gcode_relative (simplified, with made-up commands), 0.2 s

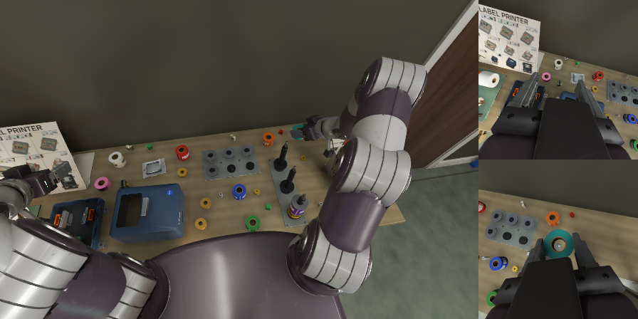R 532 -335 214, 61 26 -75, 40 -92 0, 54. L 385 431 377, 79 8 -61, 9 -100 0, 72. Base. Camera 11 -11 905, 53 -9 -85, -16 -99 0

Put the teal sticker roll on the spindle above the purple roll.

T1 G91 G1 X-35.0 Y8.4 Z31.1 A-0.1 B0.2 C5.8 S49.7
